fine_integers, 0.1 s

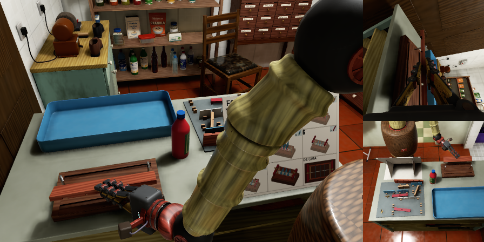R 457 481 115, 84 47 -27, 35 -8 93, 12. Base. Camera -14 502 678, 71 -35 -61, -44 -90 1
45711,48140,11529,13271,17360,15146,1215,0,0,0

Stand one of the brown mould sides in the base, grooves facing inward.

45704,48083,12492,13259,17350,15154,35,10,-10,0
